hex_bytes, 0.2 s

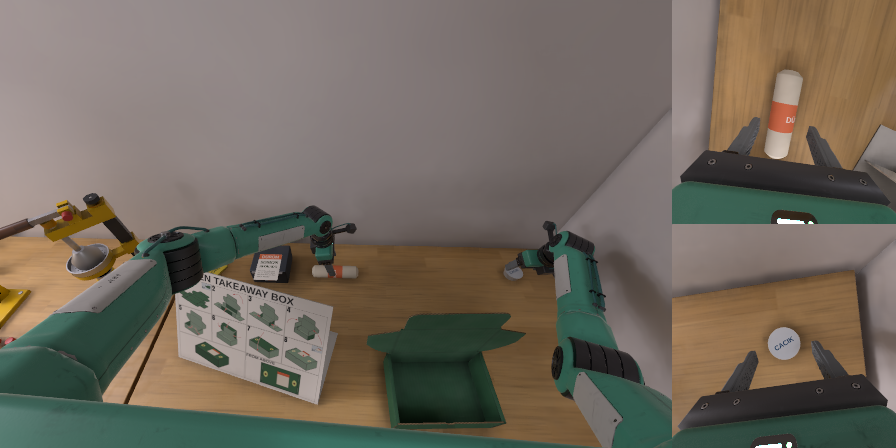R 618 780 513, 1 94 34, 100 -1 1, 79. L -14 776 527, 20 98 -1, -2 -1 -100, 69. Base. Camera 1731, 0 74 67, 100 0 0

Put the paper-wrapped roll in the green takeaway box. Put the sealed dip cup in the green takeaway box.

7CA80188E8008008005128177FC8AA8197FC80568E800800800
